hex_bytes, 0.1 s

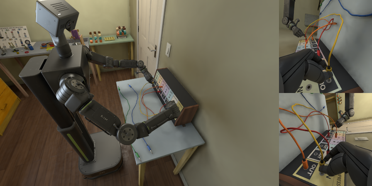R 247 699 576, 55 80 23, -36 -2 93, 2, tips 12 29 105, 13 49 106, 5 38 53, -8 36 47, -18 35 43. L 122 756 965, 59 80 8, -17 3 99, 1, tips 15 -30 104, 13 -50 105, 5 -38 53, -9 -36 47, -18 -35 43. Base. Camera 851, 1 68 73, 100 -1 0

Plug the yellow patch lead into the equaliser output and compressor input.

7DB7FC82C800800800FFF8008008008008008008008008008008008008008008007DE80282B800800800FFF800800800800800800800800800800800800800800800800800800
